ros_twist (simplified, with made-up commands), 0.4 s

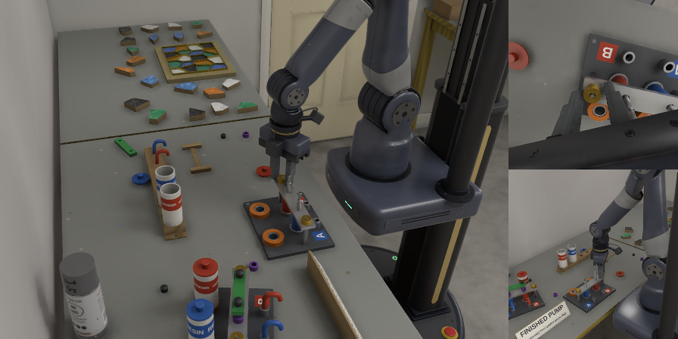R 328 33 83, 0 0 -100, -50 87 0, 31. Base. Camera 702 975 808, -25 -78 -57, -96 30 2

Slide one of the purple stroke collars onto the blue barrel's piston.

twist: {linear: {x: -0.001, y: -0.001, z: 0.010}, angular: {x: 0.00, y: 0.00, z: 0.00}}
gripper: {position: 0.031}
cmd_vel: {linear: {x: 0.000, y: 0.000}, angular: {z: 0.000}}
